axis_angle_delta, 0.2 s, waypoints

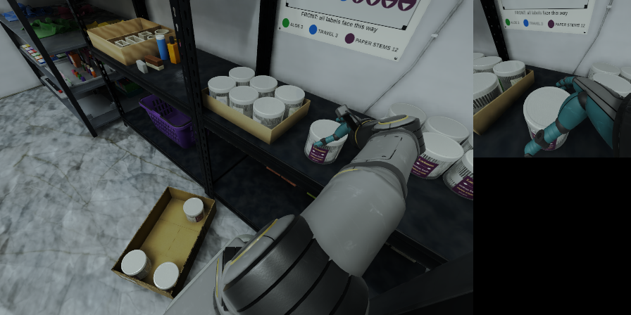R 114 -381 618, 67 0 -75, 0 -100 0, 81, tips 13 -24 95, 18 102 96, 3 103 97. Base. Head -48 47. Camera -7 99 988, 46 -51 -73, -74 -67 0

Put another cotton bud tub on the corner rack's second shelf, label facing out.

position: -1.4 0.1 3.0; rotation: 0.28 0.96 0.04 0.5; thumb: 0.0 -0.1 0.0; index: 0.0 0.1 0.0; middle: 0.0 0.0 0.0
base: 0.1 0.0 0.0
head: -0.1 0.0
